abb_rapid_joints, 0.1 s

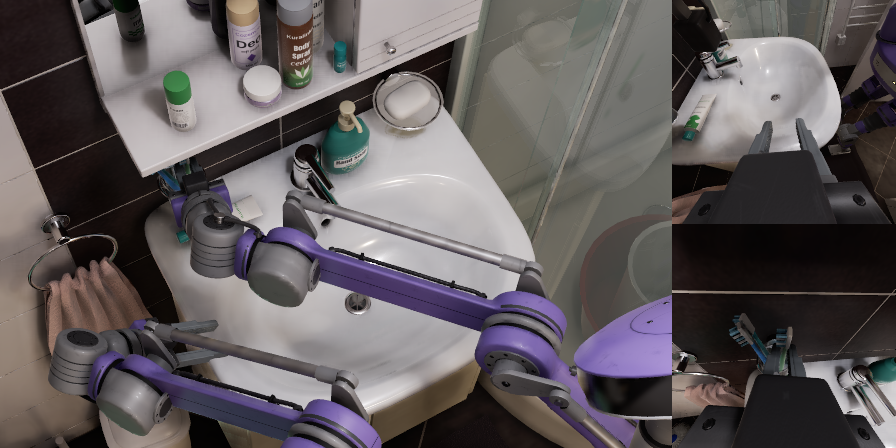R joints -40 45 88 -61 53 73, 677 214 1024, 84 -15 -52, -18 -98 1, 10. L joints 32 31 113 51 110 -117, 444 287 930, 0 -80 -60, -100 0 0, 34. Torso joints 265. Camera -178 457 2480, 40 -24 -88, -48 -88 2
T_ROB_R: MoveAbsJ [-40.3,45.3,88.2,-61.5,53.5,73.3], vmax, fine, tool0;
T_ROB_R: g_MoveTo 10.2;
T_ROB_L: MoveAbsJ [31.9,31.0,112.5,50.9,110.3,-116.7], vmax, fine, tool0;
T_ROB_L: g_MoveTo 34.0;
Set_torso [265.1];

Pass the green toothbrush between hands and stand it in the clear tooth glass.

T_ROB_R: MoveAbsJ [-39.8,46.4,87.4,-59.2,53.5,71.9], vmax, fine, tool0;
T_ROB_R: g_MoveTo 0.4;
